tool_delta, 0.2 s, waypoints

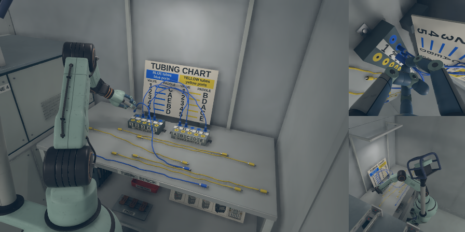R -199 599 1139, 74 62 27, 64 -77 3, 14, tips 0 28 100, 7 2 142, -9 2 143. Base. Camera 712, 2 49 87, 100 -4 0

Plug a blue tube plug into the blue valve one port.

R515500520493502500486t500500501i489498494m511499494 B500500500
